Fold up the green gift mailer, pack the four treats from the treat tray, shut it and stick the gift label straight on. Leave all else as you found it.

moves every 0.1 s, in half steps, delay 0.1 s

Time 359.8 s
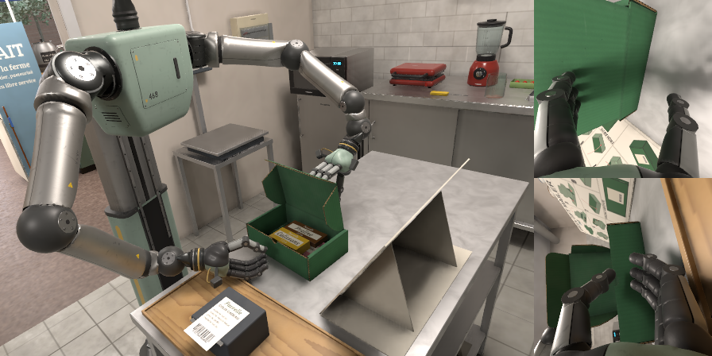C527 R480650439599512511488599499020t500480644i523518647m500518647r477518647e386585392 L529633483446568451551573545126t500576644i523426647m500426647r477426647e518543567

R498500502
hold
L494498498
L482496486
L468494472
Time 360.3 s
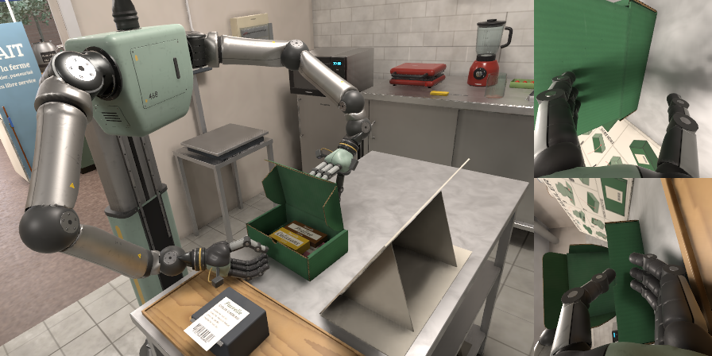C527 R481651440599512511488599499020t500480644i523518647m500518647r477518647e386585392 L529633482446568451551573546126t500576644i523426647m500426647r477426647e518544567

L460494466
L458496466
L458502466
L458508466
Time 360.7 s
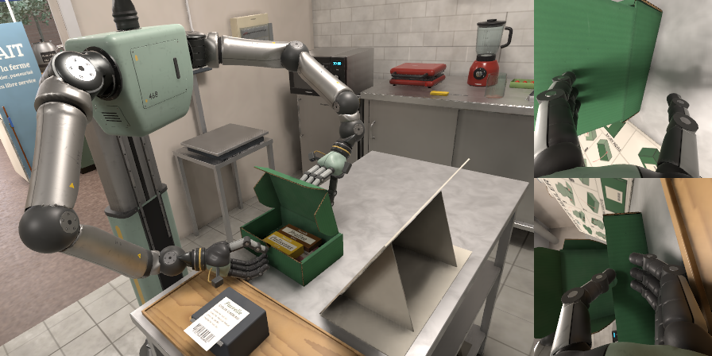C527 R480651439599512511488599499020t500480644i523518647m500518647r477518647e386585392 L522632476446568451550573546126t500576644i523426647m500426647r477426647e518545567

L458514466
L460518466500500498500i500499499
L462522468502500496500
Ri500501499 L466522472504500494500e498508472
